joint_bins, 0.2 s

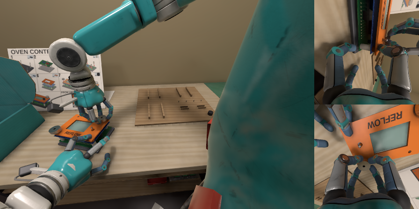R joints 74 42 -92 91 81 -66 103, 460 -180 76, 0 -1 -100, 79 -61 1, 24, tips 0 -19 121, 13 0 120, 0 18 122, -28 0 124. L joints 30 14 -70 89 3 -26 -104, 386 -116 41, 45 -77 -46, 76 6 64, 67, tips 0 40 123, 40 0 123, 0 -40 123, -40 0 123. Torso joints 484. Base. Head -55 36. Camera 126 -71 342, 46 -66 -59, -82 -57 0

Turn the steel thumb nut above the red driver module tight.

128 128 128 128 128 128 128 91 128 119 129 141 128 130 128 136 129 124 128 127 128 128 128 128 128 128 128 106 128 128 127 128 128 128 128 128 128 128 128 128 128 128 128 128 128 128
